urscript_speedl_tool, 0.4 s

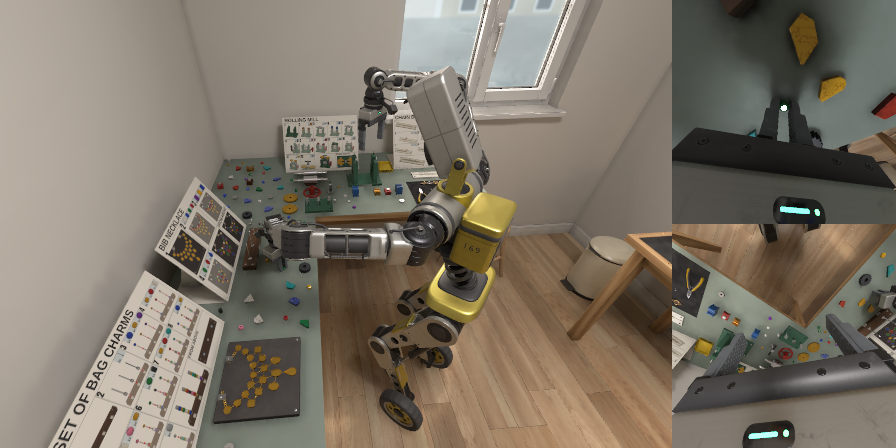R 122 462 1049, 0 100 0, -61 0 -79, 110. L -211 857 809, 0 100 0, 65 0 76, 14. Base. Camera 877, -1 63 78, 100 1 0

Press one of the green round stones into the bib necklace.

speedl(in_tool([0.000, 0.000, 0.000, 0.00, 0.00, 0.00]), a=5) # right
rq_move(0) # right
speedl(in_tool([-0.040, -0.060, -0.174, 0.00, 0.01, -0.12]), a=5) # left
rq_move(255) # left
set_base([0.000, 0.000, 0.000])
